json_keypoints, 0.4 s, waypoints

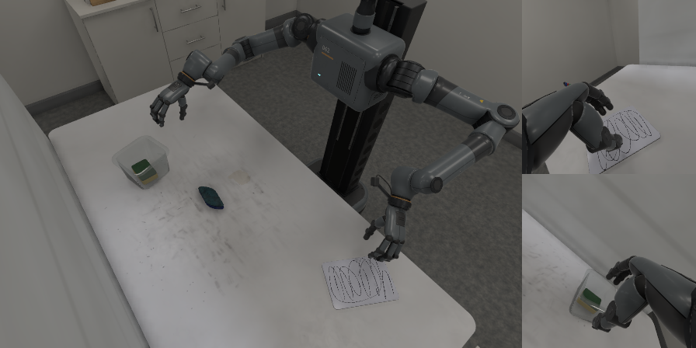R 692 -251 224, 32 4 -95, 94 12 32, 74, tips 17 1 124, 28 92 125, 6 92 125, -17 92 121. L 444 500 130, 45 -12 -88, -55 -82 -16, 50, tips 17 -13 123, 27 -80 125, 6 -80 125, -16 -80 121. Camera 964 628 987, -39 -49 -78, -79 61 1
{"right": {"points": [653.7, -255.6, 337.9, 647.5, -256.9, 209.1, 736.2, -245.8, 239.3], "thumb": [16.9, 1.2, 123.6], "index": [27.7, 91.7, 124.5], "middle": [5.6, 92.2, 124.5], "ring": [-16.7, 92.4, 121.0]}, "left": {"points": [389.3, 515.0, 235.9, 424.5, 471.4, 124.2, 462.7, 528.8, 135.7], "thumb": [17.0, -13.2, 123.2], "index": [26.5, -79.7, 124.8], "middle": [5.6, -79.6, 124.6], "ring": [-15.6, -80.1, 121.0]}}

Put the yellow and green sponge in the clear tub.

{"done": true}
